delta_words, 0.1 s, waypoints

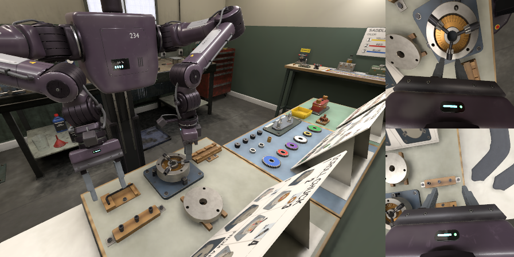R -214 376 339, 26 90 -35, -81 0 -59, 60. L -13 418 545, 1 100 -1, -21 1 98, 26. Base. Camera 1375, 1 49 87, 100 -1 0

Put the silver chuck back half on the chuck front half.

R right 90 down 18 away 9 tipaway 6 ccw 3 tipleft 6 L right 40 up 24 away 25 tipnear 6 ccw 28 tipright 2 open 34 B499500500
